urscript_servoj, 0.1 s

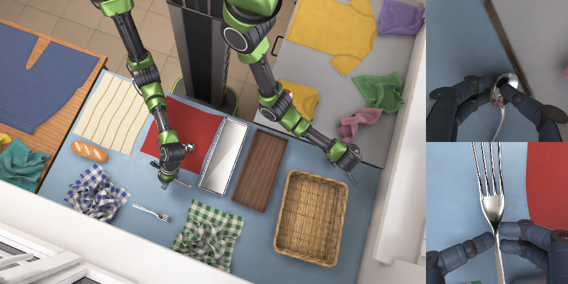R joints -41 16 82 -30 -70 -130, 520 94 35, 1 0 -100, -99 10 -1, 3, tips 0 -11 128, 12 9 130, -12 9 130. L joints 74 24 69 -39 -82 -104, 170 766 19, 0 0 -100, -85 53 0, 7, tips 0 12 143, 12 -11 145, -12 -12 146. Torso joints 626. Base. Camera 583 305 1268, -22 -8 -97, -36 93 1
servoj([-0.7179, 0.2866, 1.4232, -0.5238, -1.2293, -2.2669]) # right
rq_move(250) # right
set_thumb([0.000, -0.011, 0.128]) # right
set_index([0.012, 0.009, 0.130]) # right
set_middle([-0.012, 0.009, 0.130]) # right
servoj([1.2859, 0.4108, 1.1983, -0.6761, -1.4257, -1.8072]) # left
rq_move(241) # left
set_thumb([0.000, 0.012, 0.143]) # left
set_index([0.012, -0.011, 0.145]) # left
set_middle([-0.012, -0.012, 0.146]) # left
set_torso([0.626])
set_base([0.000, 0.000, 0.0000])

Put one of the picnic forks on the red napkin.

rq_move(254) # right
set_thumb([0.000, -0.006, 0.126]) # right
set_index([0.012, 0.006, 0.128]) # right
set_middle([-0.012, 0.004, 0.127]) # right
servoj([1.2882, 0.4112, 1.1990, -0.6755, -1.4251, -1.8098]) # left
rq_move(255) # left
set_thumb([0.000, 0.007, 0.142]) # left
set_index([0.012, -0.007, 0.145]) # left
set_middle([-0.012, -0.007, 0.145]) # left
set_base([0.000, 0.000, 0.0002])
